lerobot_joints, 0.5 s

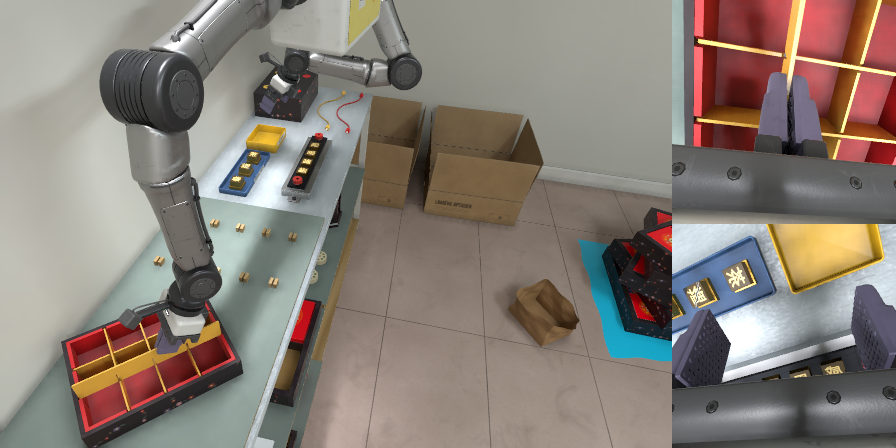R joints -35 8 -22 135 -16 -75 -153, 231 -151 193, 45 1 -89, -9 -99 -5, 94. L joints -7 84 -87 85 -42 -32 5, 62 695 97, 29 38 -88, 79 -62 0, 2. Torso joints 584. Camera -369 1058 835, 22 -72 -65, -94 -33 5
{"right_j1.pos": -34.9, "right_j2.pos": 7.8, "right_j3.pos": -22.0, "right_j4.pos": 135.5, "right_j5.pos": -16.0, "right_j6.pos": -75.0, "right_j7.pos": -152.6, "right_grip.pos": 100, "left_j1.pos": -6.7, "left_j2.pos": 84.3, "left_j3.pos": -87.2, "left_j4.pos": 85.2, "left_j5.pos": -42.4, "left_j6.pos": -31.6, "left_j7.pos": 4.8, "left_grip.pos": 2, "t1.pos": 583.7}

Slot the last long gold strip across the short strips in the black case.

{"right_j1.pos": -34.9, "right_j2.pos": 7.9, "right_j3.pos": -22.0, "right_j4.pos": 135.5, "right_j5.pos": -16.0, "right_j6.pos": -75.0, "right_j7.pos": -152.6, "right_grip.pos": 100, "left_j1.pos": -6.6, "left_j2.pos": 79.8, "left_j3.pos": -86.7, "left_j4.pos": 79.6, "left_j5.pos": -43.2, "left_j6.pos": -30.5, "left_j7.pos": 5.4, "left_grip.pos": 0, "t1.pos": 583.6}
